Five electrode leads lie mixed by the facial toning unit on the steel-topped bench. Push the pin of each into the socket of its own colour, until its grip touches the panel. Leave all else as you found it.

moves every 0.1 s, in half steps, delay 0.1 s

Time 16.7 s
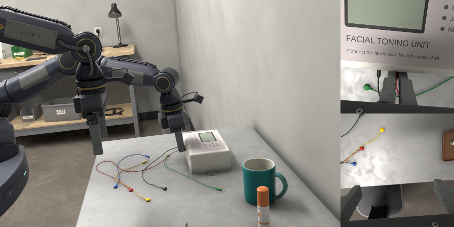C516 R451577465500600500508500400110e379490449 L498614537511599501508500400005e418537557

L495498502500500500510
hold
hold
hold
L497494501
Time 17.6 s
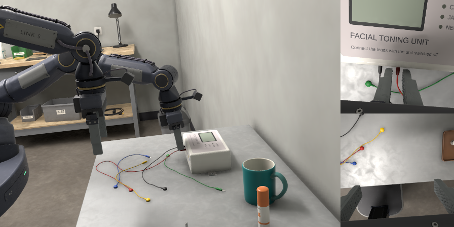C516 R451577465500600500508500400110e379490449 L497610537511599502510500401015e416533558

L451494502502470496500
L446496502502468496500
L444496501499468497500
L443498503501468498500
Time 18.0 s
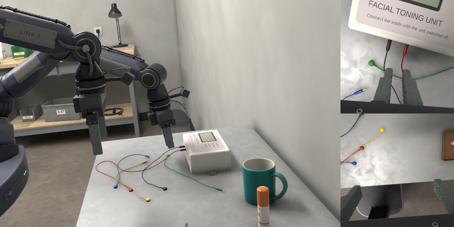C516 R451577465500600500508500400110e379490449 L486609537513599505532501405015e409520559

L445498504501468498500
L444498501501466498500
L443498503501466498500
L446498502502468496500
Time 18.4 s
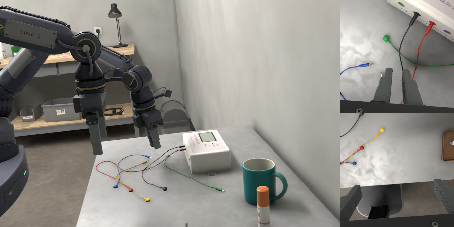C516 R451577465500600500508500400110e380490449 L475609538513599509554501416015e403511556

L451498502502470496500
L462498502501474498500
L478500502500486500500
hold
